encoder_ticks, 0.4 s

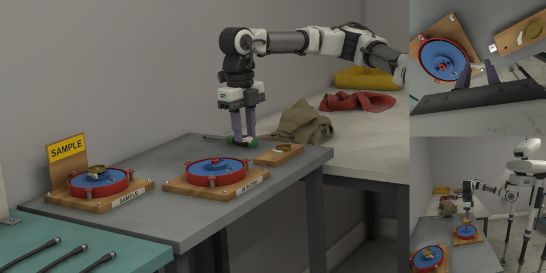R joints 34 100 -78 108 -77 98 87, 668 168 98, -1 -1 -100, -18 -98 1, 32. Torso joints 577. Base. Camera -297 1418 526, 64 -73 -26, -77 -64 -9
2433,3182,1156,3281,1177,3166,3038,32,577,0,0,2048

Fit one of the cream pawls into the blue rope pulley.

2341,3187,1139,3225,1166,3160,2543,28,577,0,0,2048
